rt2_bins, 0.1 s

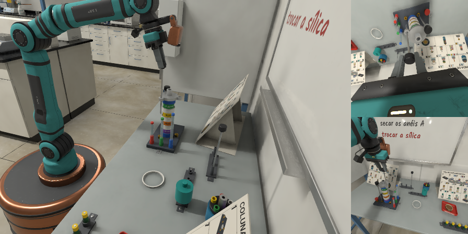R 670 -37 371, 32 -2 -95, 6 100 0, 26. Camera 855 -831 588, -12 87 -49, 98 18 7

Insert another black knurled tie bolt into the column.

0 128 128 114 128 128 128 212
